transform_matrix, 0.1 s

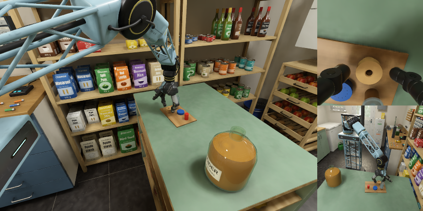R 671 608 53, -2 3 -100, -37 93 4, 59, tips 0 -42 176, 30 124 158, 0 40 178, -30 124 158. Camera 450 -172 550, 17 84 -52, 98 -22 -3
matrix: -0.929 -0.369 -0.017 0.671 -0.369 0.929 0.032 0.608 0.004 0.036 -0.999 0.053; gripper: 0.059; thumb: 0.000 -0.042 0.176; index: 0.030 0.124 0.158; middle: 0.000 0.040 0.178; ring: -0.030 0.124 0.158

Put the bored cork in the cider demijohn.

matrix: -0.929 -0.369 -0.014 0.672 -0.370 0.928 0.034 0.607 0.000 0.037 -0.999 0.046; index: 0.030 0.125 0.157; ring: -0.030 0.125 0.157
